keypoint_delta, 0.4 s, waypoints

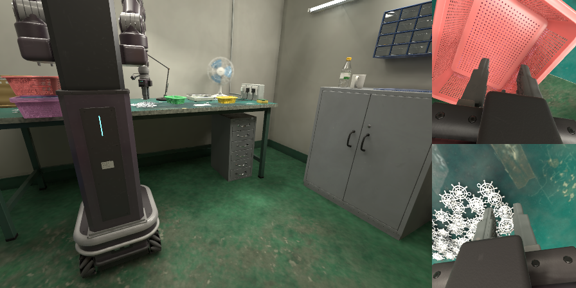R -481 145 1395, 0 100 0, -7 0 -100, 27. L -920 -51 1142, 0 100 -1, 79 1 61, 41. Base. Camera 963, 1 32 95, 100 -2 0

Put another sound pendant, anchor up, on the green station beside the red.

R500498501500500493501500505 L500500500 B500500500
